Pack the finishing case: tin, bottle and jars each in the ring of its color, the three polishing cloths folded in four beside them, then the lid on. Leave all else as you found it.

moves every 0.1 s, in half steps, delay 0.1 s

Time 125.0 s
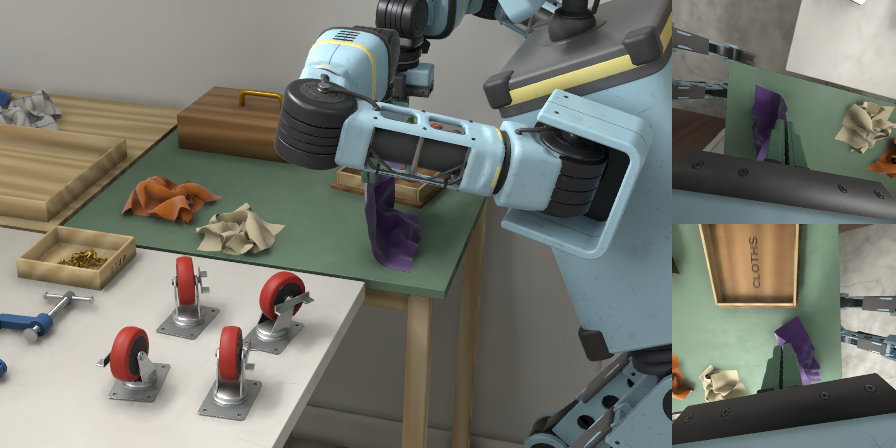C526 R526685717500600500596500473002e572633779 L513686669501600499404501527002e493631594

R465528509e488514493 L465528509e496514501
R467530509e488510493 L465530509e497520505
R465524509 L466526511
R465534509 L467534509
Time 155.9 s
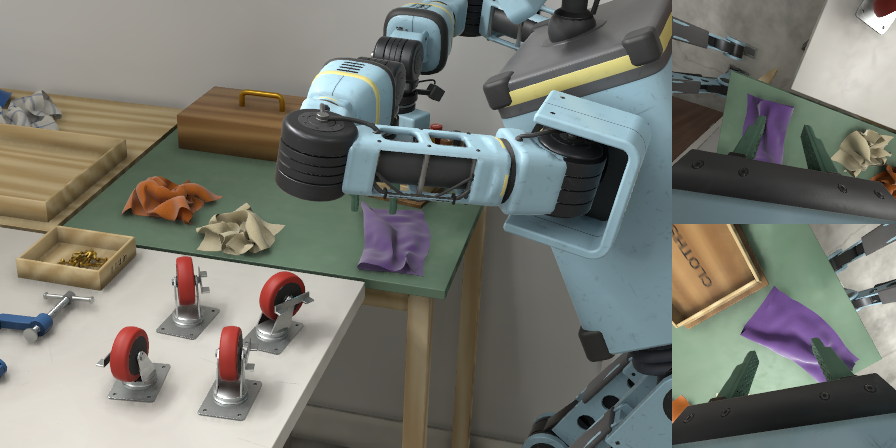C526 R525699703500600500572500431074e562639771 L515692657501600505401500515050e493636581

R498506484500534500504 L476482488
R497508482500532500500 L478482487502504499500
R498508484500532500500 L478480487504504499500
R498510484500534500497 L478480487504504499500
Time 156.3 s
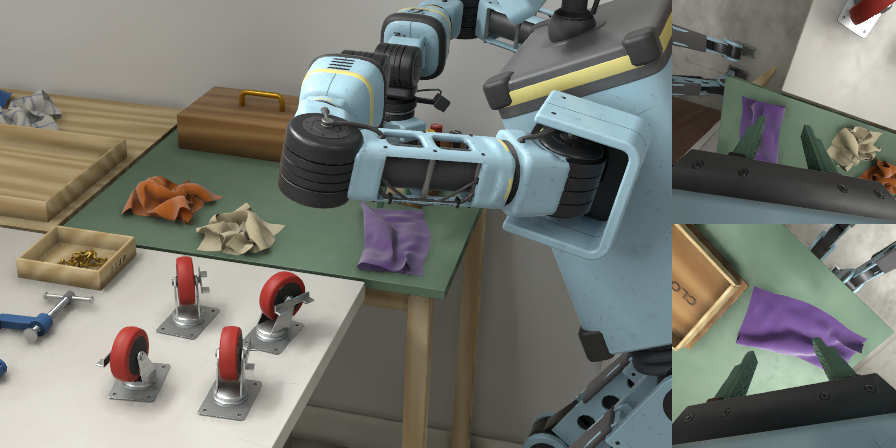C526 R525701699500600500552500415078e559640768 L510688654502600507402500518050e495635575

R497512482500534500500 L478480487504504499500
R498514484500534500500 L480480487504504501500
R500516484500534500500 L480480487504506501500
R499518482500534500500 L480478487504506499500
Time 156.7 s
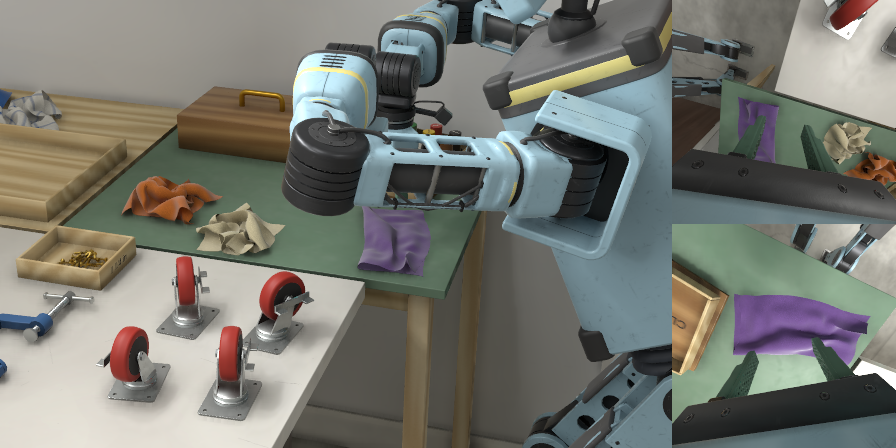C526 R524703695500600501528500404075e556641765 L505683651502599511402500521050e496635569

R497520482500534500500e488504485 L480478487506504498500e511492478
R498522484500534500504e491504488 L480480487506504498500
R498520484500532500500e491508488 L480480489504506499500
R499518488498526501497 L485484492504504499500
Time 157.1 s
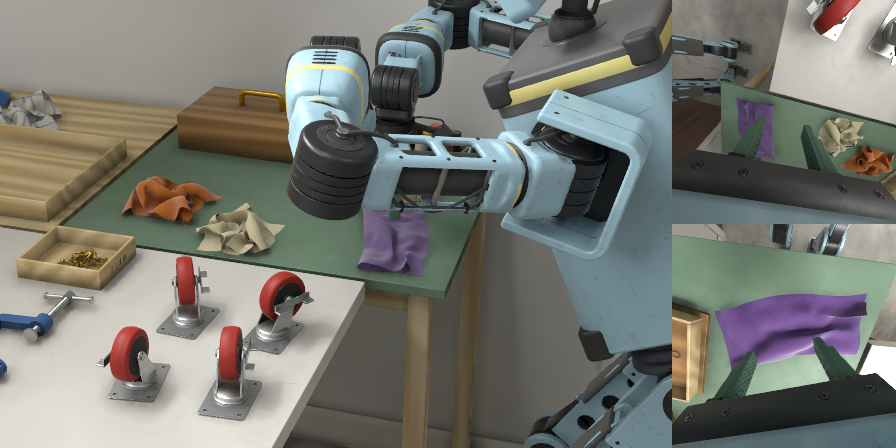C526 R524708692500600501502501400079e554642762 L500678649504599515403500525050e498634564

R500514492498518501500 L490490494502502499500
R501506496500508500500 L493494498
L498498499
hold
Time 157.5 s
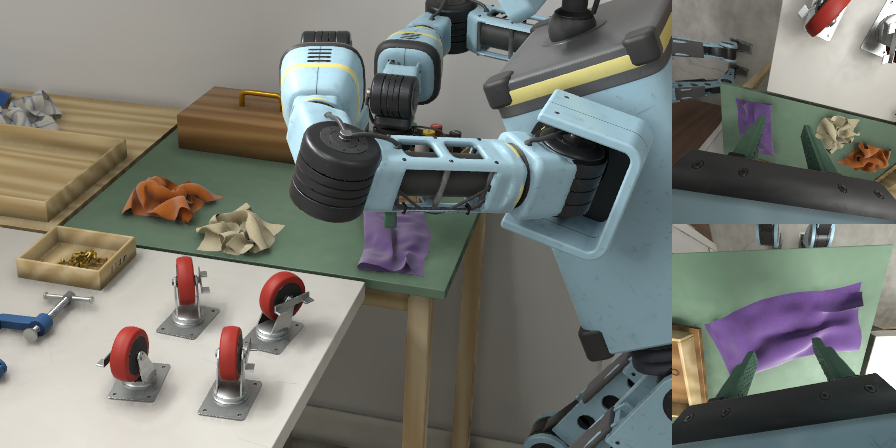C526 R524710690500600500490500400076e553644760 L498676648504599516404500526050e499634562

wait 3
R498508501
R498518501
R498528501
R498534501
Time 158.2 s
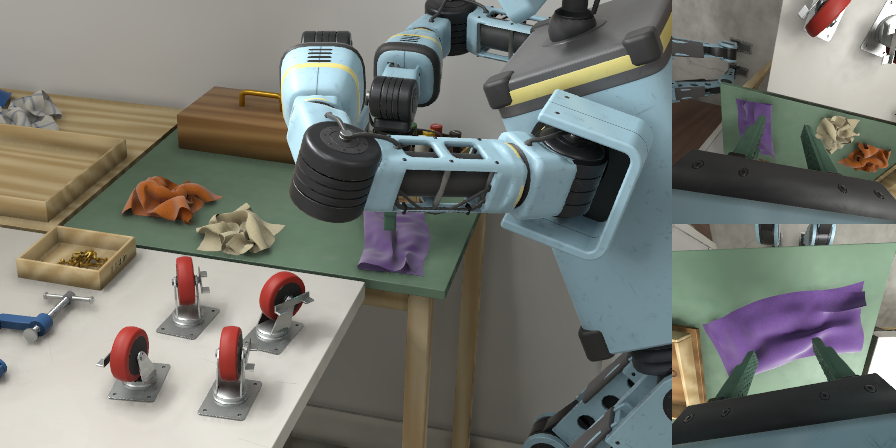C526 R524712690501600500491500400076e552645760 L498676647504599516404500526050e499634562

R498536499
R498534499
R498528501
R498520501
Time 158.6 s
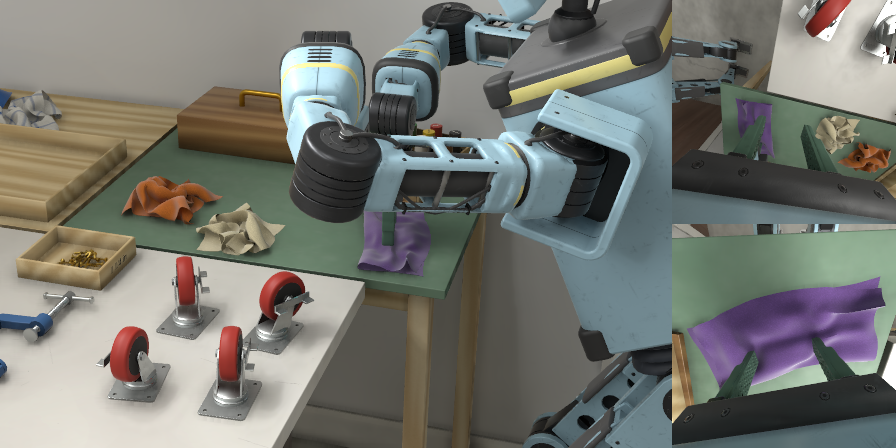C526 R523720690501600500491500400076e552650759 L498676647504599516404500526050e499634562

hold
R500508500
hold
hold
R500508500500500500494
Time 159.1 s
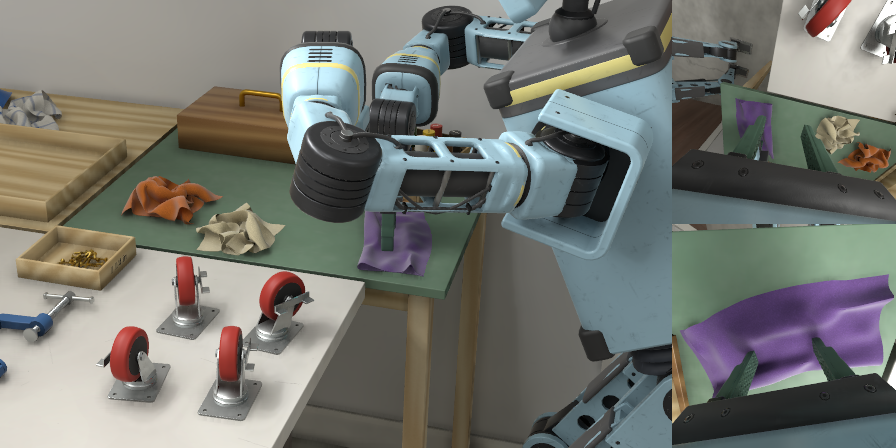C526 R523721690500600500491500400076e552651759 L499676647504599516404500526050e499634562

hold
hold
hold
R501508502500500500497
hold
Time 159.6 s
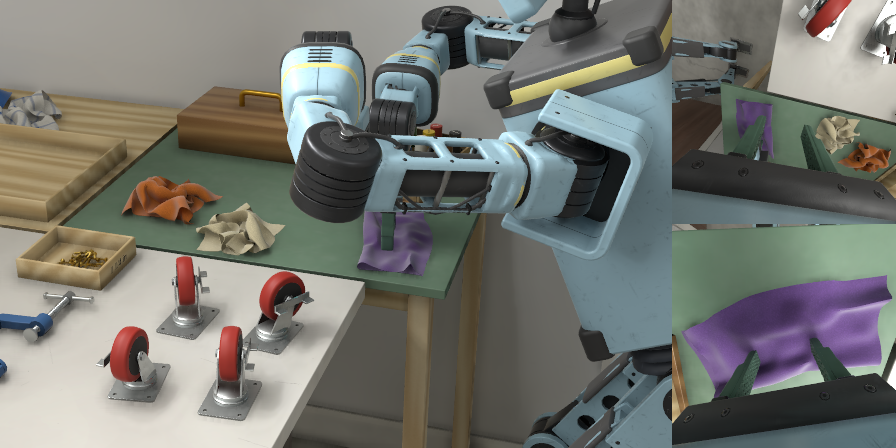C526 R523721690500600500491500400070e552651759 L499676647504599516404500526050e499634562

hold
hold
R502508499499500498495
hold
hold
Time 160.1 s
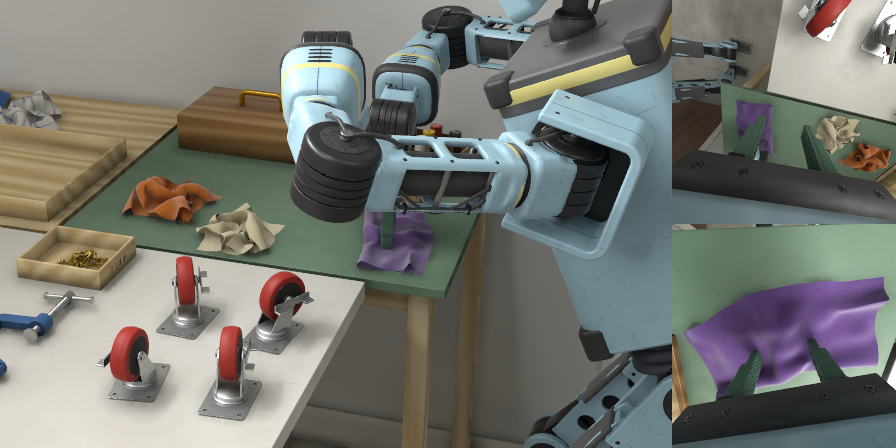C526 R523721690500600500491500400063e552651759 L499676647504599516404500526050e499634562

hold
R501508502500500500495
hold
hold
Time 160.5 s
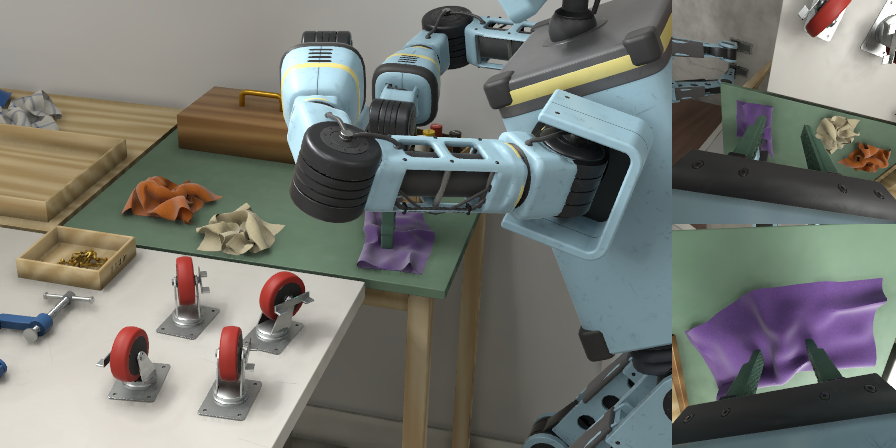C526 R523721690500600500491500400058e552651759 L499676647504599516404500526050e499634562

hold
R502508499500500500496
hold
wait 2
R502508501499500498496
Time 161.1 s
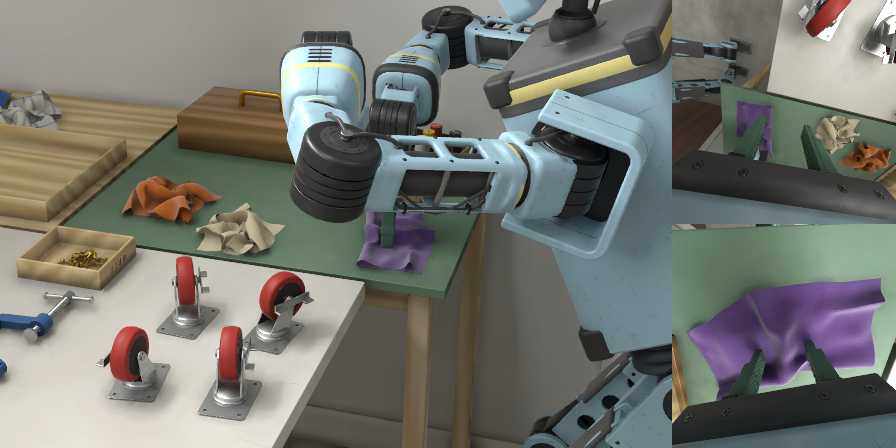C526 R523721690500600500491500400055e552651759 L499676647504599516404500526050e499634562

hold
hold
hold
R500508500500500500495
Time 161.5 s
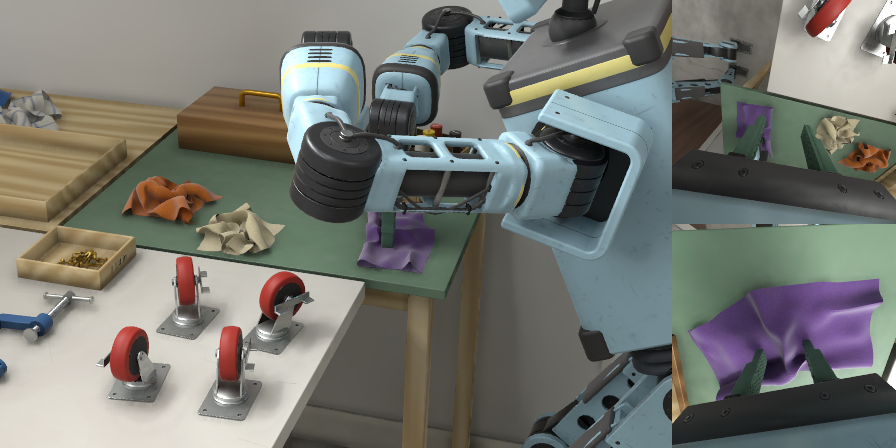C526 R523721690500600500491500400051e552651760 L499676647504599516404500526050e499634562

hold
hold
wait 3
R502508501499500498494
hold
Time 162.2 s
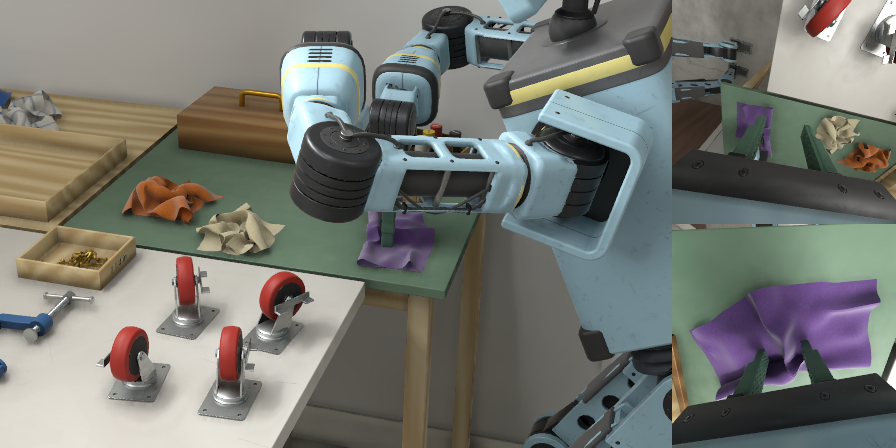C526 R523721690500600500491500400046e552651759 L499676647504599516404500526050e499634562

hold
hold
R500508500500500500495
hold
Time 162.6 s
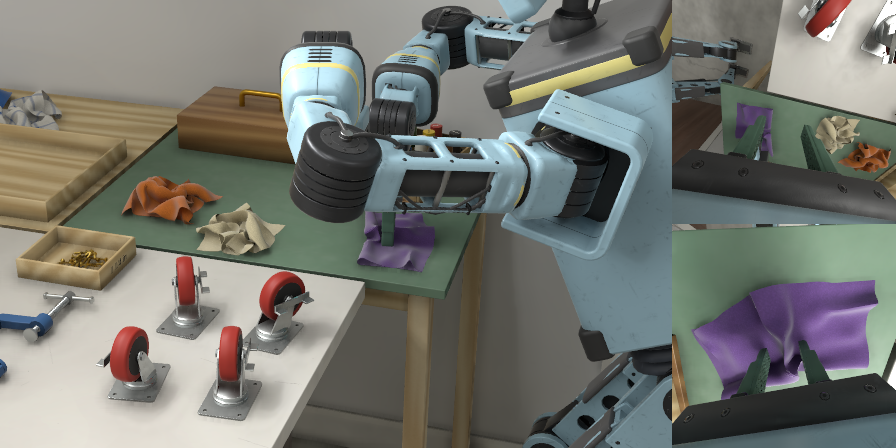C526 R523721690500600500491500400041e552651760 L499676647504599516404500526050e499634562

hold
hold
R502508499500500500493
hold
hold
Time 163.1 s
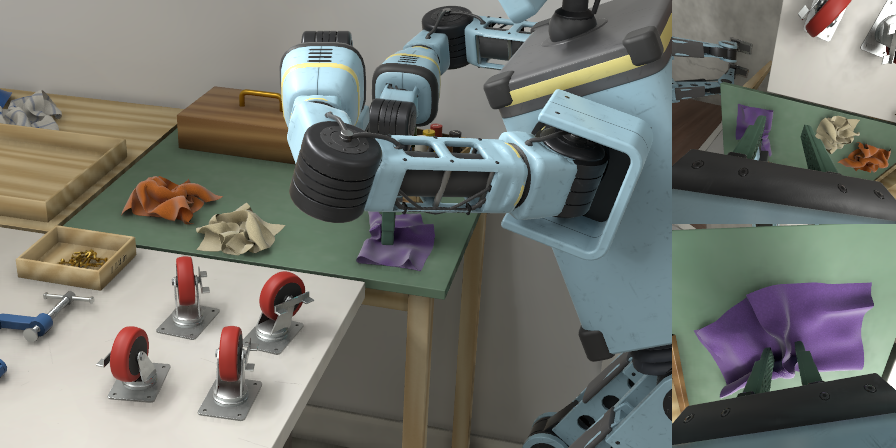C526 R523721690500600500491500400030e552651759 L499676647504599516404500526050e499634562

hold
R502508501499500498495
hold
hold
